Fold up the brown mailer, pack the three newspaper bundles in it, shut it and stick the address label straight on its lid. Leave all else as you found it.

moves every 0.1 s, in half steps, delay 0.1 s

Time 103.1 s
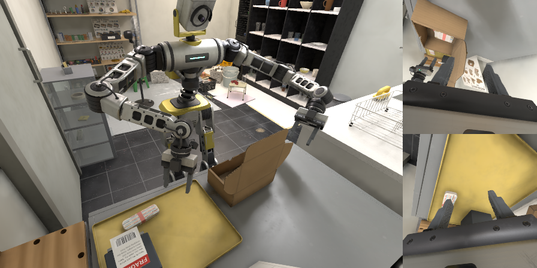C534 R477636367488594468593499464071e416567404 L597614413450564442576500435060e605579515

R403520458500566502500
R411518464500562500500
R443510479500538500500
hold
R500500498498500500500
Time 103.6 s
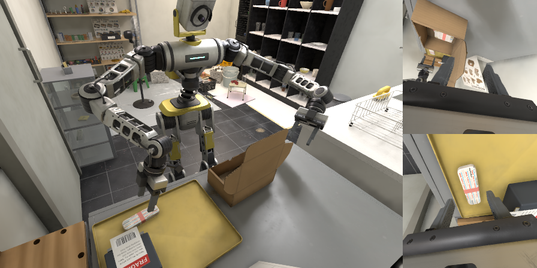C534 R454641357473594480561500421065e411569406 L597614413451564442576500435060e605579515

R502500500498500500497
hold
hold
R492530492e508504498
R483560481
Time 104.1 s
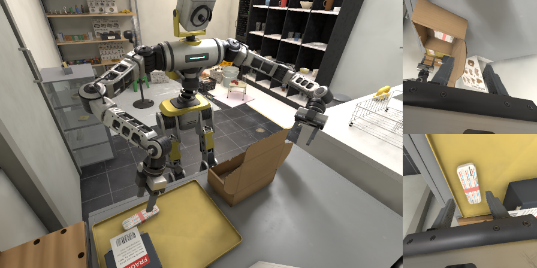C534 R454641357473594479560500420062e411569406 L597614413450564442576500435060e605579515

R481562482
R485548489
R492530494
R500518498
R500508500
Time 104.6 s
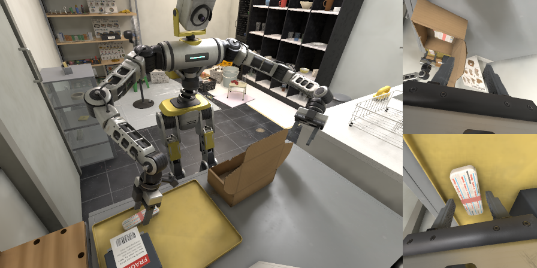C534 R450654353472594479560500420062e414574406 L597614413450564442576500435060e605579515

hold
hold
R500500500500500500494
hold
hold
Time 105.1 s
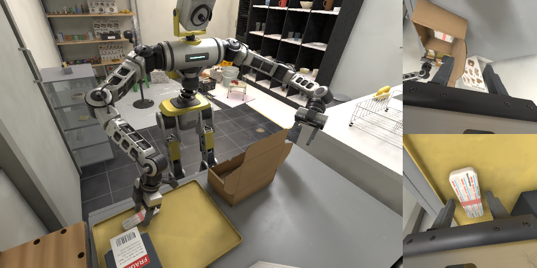C534 R450655353473594479560500420060e414575406 L597614413450564442576500435060e605579515

R500500500500500500494
hold
R500498500500500500494
hold
R500500500500500500494
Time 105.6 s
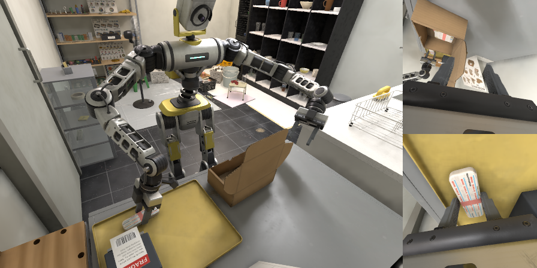C534 R450655353472594479560500420044e414575406 L597614413450564442576500435060e605579515

hold
R500500500500500500494
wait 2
R500494500
R502480501
R512454507
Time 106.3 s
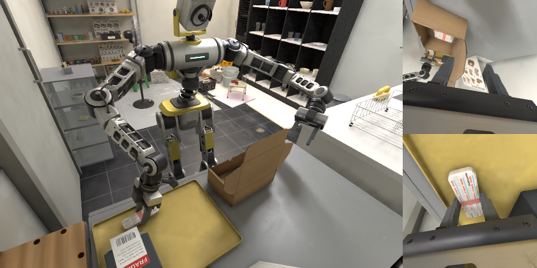C534 R450654353472594479560500420039e414574406 L597614413450564442576500435060e605579515

R525424519
R526428521
R513464511e497480497
hold
L500500500
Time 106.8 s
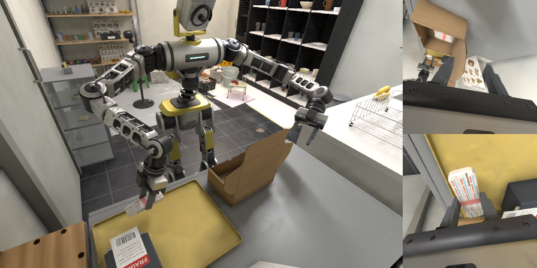C534 R455641357472594479560500420039e412569406 L597614413450564442576500435060e605579515

R500500500
R523496509500484500500
R563490524500456500500
R591484535500440500500
R598482540500436500500
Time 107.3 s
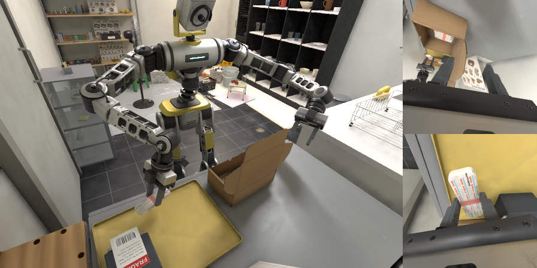C534 R464639360478594474576500435039e413568405 L597614413450564442576500435060e605579515

R600482539500434500500e532490488
R600484539500434500500
R599484542502434500500
R599484542502434500500
R601484541500434500500
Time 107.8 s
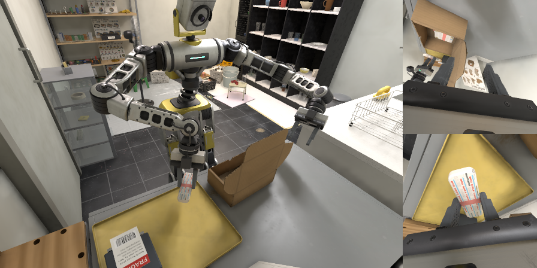C534 R491635371497594466600500493039e422567402 L597614413450564442576500435060e605579515

R601484543500434500500e551494492
R600484546500438500500e556490493
R600484546500442498500e561494495
R601490550501456498500e570500499
R602498553502476500500e588504505
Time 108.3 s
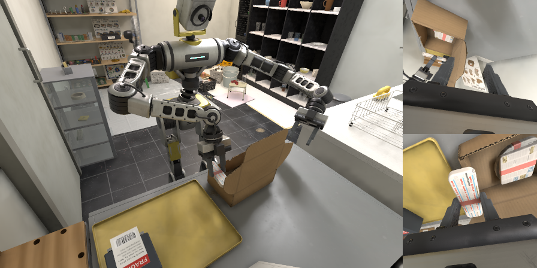C534 R519631384517594470587500549039e437566400 L597614413450564442576500435060e605579515

R598508556500490500500e592512513
R589520552e589516519
R569544537
R541578515
R519580502500498498500
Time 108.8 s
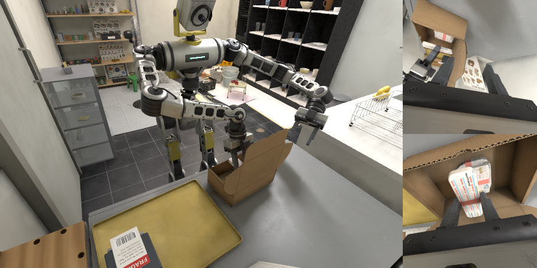C534 R542638397518594472583500556039e460570405 L597614413450564442576500435060e605579515

R504554499
R500526498
R498512500
R500506500500500500519
hold
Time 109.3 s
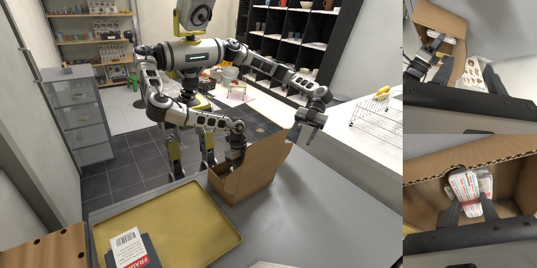C534 R544648397520594471583500556039e464577408 L597614413450564442576500435060e605579515

hold
hold
R498488500
R495462505
R487436505e486462483
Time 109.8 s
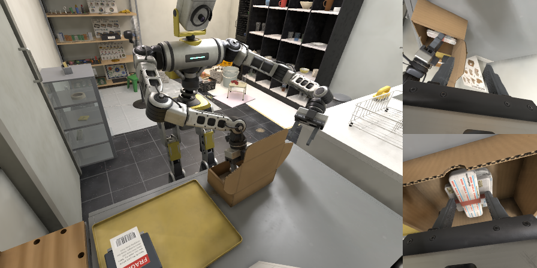C534 R543648397519594472582500557058e463577408 L597614413450564442576500435060e605579515

R470420503
R446428490
R422452468
R411472448500498500500
R410482442497492497500e401480489
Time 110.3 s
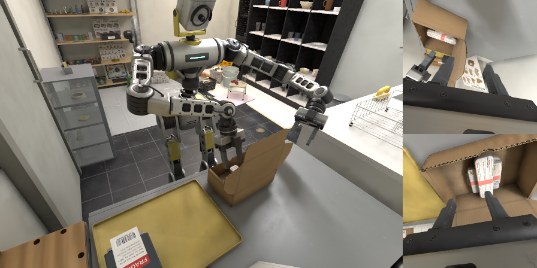C534 R529630393520594471582500557058e450567402 L597614413450564442576500435060e605579515

R421486447494478491508
R438488457488460484500
R452488462483448480512
R457488467482444478500
R468488469485446479504
